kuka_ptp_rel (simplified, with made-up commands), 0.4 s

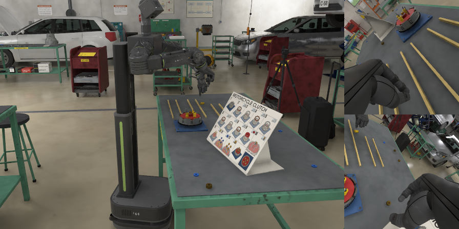R joints 51 81 -46 115 99 -62 -21, 453 -299 1138, 0 0 -100, 64 77 0, 15, tips 13 20 104, 13 58 105, 5 36 62, -8 34 55, -18 33 50. L joints 59 74 -90 114 97 -35 -46, 393 239 946, 0 0 -100, -31 95 0, 0, tips 12 -33 104, 16 -41 105, 6 -36 59, -8 -34 52, -18 -34 48. Torso joints 851. Base. Camera 525 -1947 1504, -15 94 -31, 99 15 0

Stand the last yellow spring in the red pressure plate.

R: PTP_REL {A1 -0.01, A2 0.05, A3 0.01, A4 0.07, A5 0.01, A6 0.03, A7 0.03}
R: GRIP(14.7)
L: PTP_REL {A1 -1.69, A2 2.94, A3 -1.37, A4 3.09, A5 -12.48, A6 7.27, A7 7.83}
L: GRIP(17.6)
L: SET_thumb({thumb_x -0.5, thumb_y 22.5, thumb_z 1.4})
L: SET_index({index_x -2.2, index_y -24.8, index_z 2.9})
L: SET_middle({middle_x 0.0, middle_y 0.0, middle_z 3.1})
L: SET_ring({ring_x 0.0, ring_y 1.0, ring_z 1.4})
L: SET_little({little_x -0.1, little_y 0.0, little_z 1.3})
